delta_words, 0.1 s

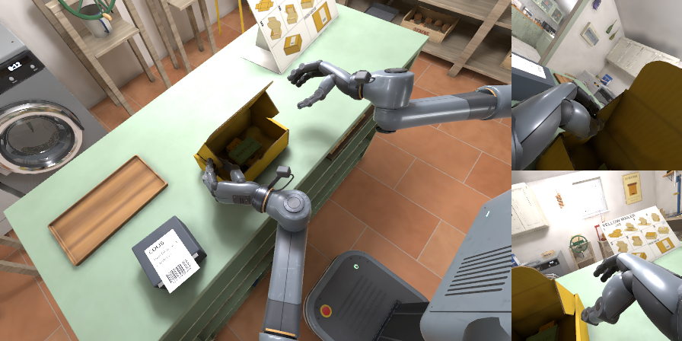R 72 490 505, -84 54 -7, -18 -16 97, 66, tips 17 5 123, 27 88 124, 6 88 124, -16 88 121. L -140 534 321, -45 17 88, 89 12 43, 0, tips 18 -41 122, 25 -59 126, 6 -56 125, -13 -52 120. Base. Camera 646, -7 87 48, 100 8 0

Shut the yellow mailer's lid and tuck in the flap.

R left 2 up 13 away 16 tipnear 1 ccw 8 tipright 4 open 1t500500500i500500500m500500500r500500500 L right 1 down 10 away 4 tipnear 1 cw 1 tipright 1 close 1t502483493i499517494m500507497r500500500
